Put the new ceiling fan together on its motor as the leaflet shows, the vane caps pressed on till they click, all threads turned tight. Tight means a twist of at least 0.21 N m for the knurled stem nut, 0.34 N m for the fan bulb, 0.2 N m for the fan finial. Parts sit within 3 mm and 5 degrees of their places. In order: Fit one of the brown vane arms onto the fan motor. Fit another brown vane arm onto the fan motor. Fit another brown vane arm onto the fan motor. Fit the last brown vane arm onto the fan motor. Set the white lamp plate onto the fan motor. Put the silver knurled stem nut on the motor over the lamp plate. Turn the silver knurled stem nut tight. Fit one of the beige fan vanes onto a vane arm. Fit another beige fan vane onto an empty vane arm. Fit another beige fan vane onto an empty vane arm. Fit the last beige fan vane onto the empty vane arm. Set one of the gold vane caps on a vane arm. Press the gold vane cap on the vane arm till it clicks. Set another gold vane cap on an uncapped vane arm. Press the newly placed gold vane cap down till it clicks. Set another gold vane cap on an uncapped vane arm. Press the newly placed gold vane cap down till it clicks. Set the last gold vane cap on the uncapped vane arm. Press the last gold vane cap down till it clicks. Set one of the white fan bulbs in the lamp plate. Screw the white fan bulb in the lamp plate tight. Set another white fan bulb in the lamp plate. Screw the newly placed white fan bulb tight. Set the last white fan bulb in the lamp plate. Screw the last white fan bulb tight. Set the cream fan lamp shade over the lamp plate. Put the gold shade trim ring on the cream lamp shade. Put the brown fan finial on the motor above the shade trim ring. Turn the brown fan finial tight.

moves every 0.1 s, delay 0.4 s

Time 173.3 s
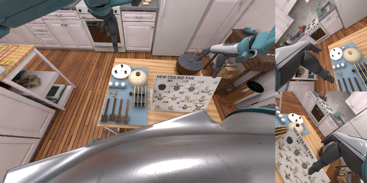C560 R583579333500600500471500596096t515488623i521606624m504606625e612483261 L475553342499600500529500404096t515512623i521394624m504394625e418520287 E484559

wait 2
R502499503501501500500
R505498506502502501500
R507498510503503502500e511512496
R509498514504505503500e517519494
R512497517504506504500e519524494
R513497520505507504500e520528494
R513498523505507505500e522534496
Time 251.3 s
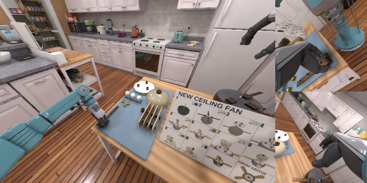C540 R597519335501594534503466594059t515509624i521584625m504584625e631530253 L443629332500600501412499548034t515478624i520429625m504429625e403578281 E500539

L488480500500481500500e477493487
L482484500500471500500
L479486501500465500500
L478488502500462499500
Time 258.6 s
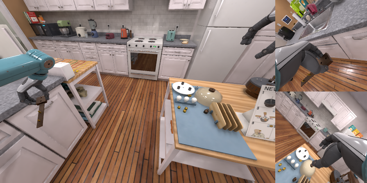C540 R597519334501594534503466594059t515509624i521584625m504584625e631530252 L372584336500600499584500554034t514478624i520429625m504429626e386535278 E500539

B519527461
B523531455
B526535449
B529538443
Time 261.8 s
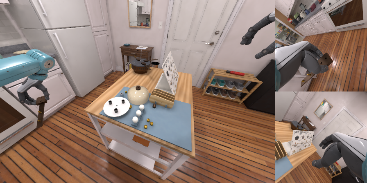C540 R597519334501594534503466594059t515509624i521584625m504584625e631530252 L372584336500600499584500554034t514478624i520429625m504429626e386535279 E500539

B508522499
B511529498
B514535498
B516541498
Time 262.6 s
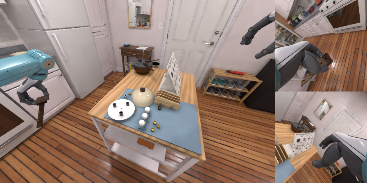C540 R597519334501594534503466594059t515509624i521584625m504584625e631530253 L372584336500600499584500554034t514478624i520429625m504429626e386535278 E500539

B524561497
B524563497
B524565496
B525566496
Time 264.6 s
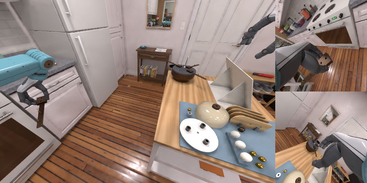C540 R597519334501594534503466594059t515509624i521584625m504584625e630530253 L372584336500600499584500554034t514478624i520429625m504429626e385535278 E500539

hold
hold
hold
hold
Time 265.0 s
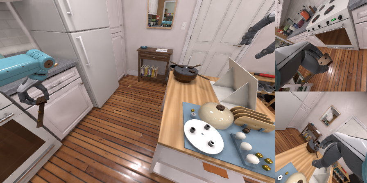C540 R597519334501594534503466594059t515509624i521584625m504584625e631530253 L372584336500600499584500554034t514478624i520429625m504429626e386535278 E500539

hold
B501502497
B503505492
B505508485
B507512478
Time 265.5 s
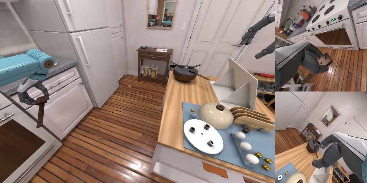C540 R597519334501594534503466594059t515509624i521584625m504584625e631530253 L372584336500600499584500554034t514478624i520429625m504429626e386535278 E500539

B509516472
B511519467
B513522461
B515526455
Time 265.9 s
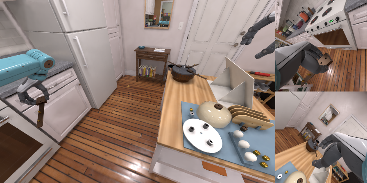C540 R597519334501594534503466594059t515509624i521584625m504584625e631530253 L372584336500600499584500554034t514478624i520429625m504429626e386535278 E500539

B517529449
B519531445
B521533440
B522535436
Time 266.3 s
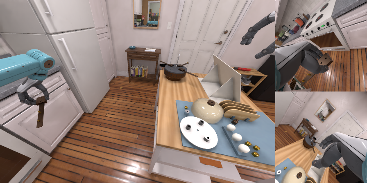C540 R597519334501594534503466594059t515509624i521584625m504584625e631530253 L372584336500600499584500554034t514478624i520429625m504429626e386535278 E500539

B524538432
B525540428
B526541425
B527543423
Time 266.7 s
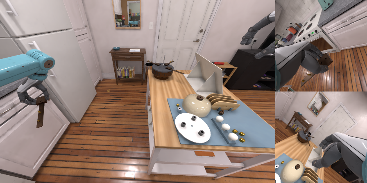C540 R597519334501594534503466594059t515509624i521584625m504584625e632530255 L372584336500600499584500554034t514478624i520429625m504429626e386535274 E500539

B529544421
B529545419
B529545418
B530545417
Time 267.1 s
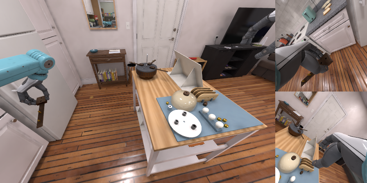C540 R597519334501594534503466594059t515509624i521584625m504584625e631530253 L372584336500600499584500554034t514478624i520429625m504429626e386535278 E500539

B530545417
B529546417
B529545418
B529544420
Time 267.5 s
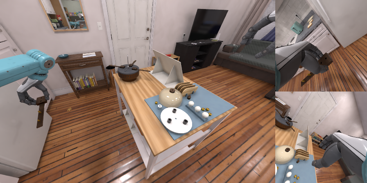C540 R597519334501594534503466594059t515509624i521584625m504584625e632530256 L372584336500600499584500554034t514478624i520429625m504429626e387535273 E500539

B528543422
B527542424
B525541427
B524539430
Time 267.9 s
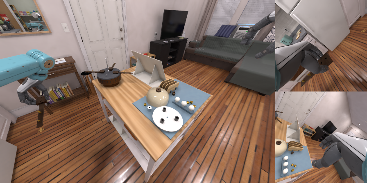C540 R597519334501594534503466594059t515509624i521584625m504584625e631530253 L372584336500600499584500554034t514478624i520429625m504429626e386535278 E500539

B523537433
B522534438
B520532443
B518530447
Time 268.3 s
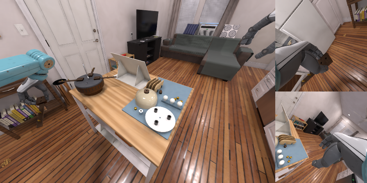C540 R597519334501594534503466594059t515509624i521584625m504584625e631530253 L372584336500600499584500554034t514478624i520429625m504429626e386535278 E500539

B516527452
B514524457
B512521463
B510517469
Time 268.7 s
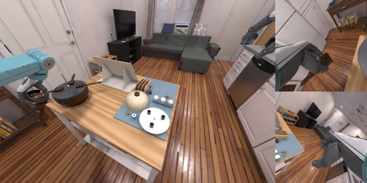C540 R597519334501594534503466594059t515509624i521584625m504584625e631530253 L372584336500600499584500554034t514478624i520429625m504429626e386535278 E500539

B508514476
B506510482
B504507488
B502503494
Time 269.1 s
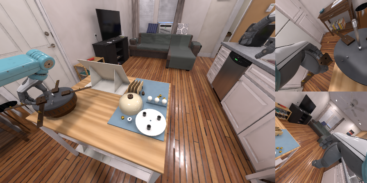C540 R597519334501594534503466594059t515509624i521584625m504584625e632530254 L372584336500600499584500554034t514478624i520429625m504429626e386535276 E500539

hold
hold
hold
hold
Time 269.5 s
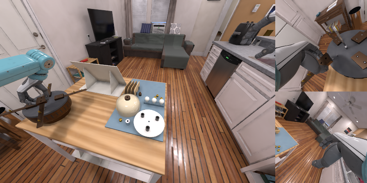C540 R597519334501594534503466594059t515509624i521584625m504584625e631530253 L372584336500600499584500554034t514478624i520429625m504429626e386535278 E500539

L494505501
L487511502e501499501
L480519504e502503501
L476523505e503508504
